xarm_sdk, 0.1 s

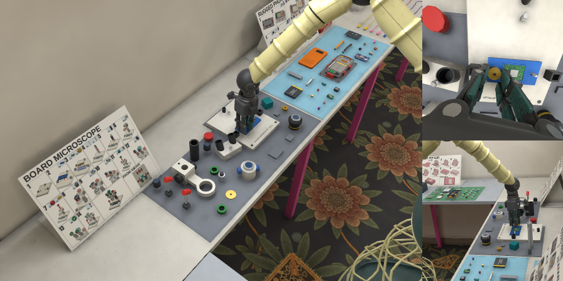R 773 -373 55, 0 0 -100, -65 -76 0, 25. Camera 677 793 1204, 13 -67 -73, -98 -20 0
arm.set_servo_cartesian([772.9, -373.4, 54.9, 179.9, -0.1, -40.2])
arm.set_gripper_position(190)

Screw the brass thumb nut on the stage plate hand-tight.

arm.set_servo_cartesian([771.8, -372.6, 55.4, 179.9, -0.1, -38.7])
arm.set_gripper_position(305)
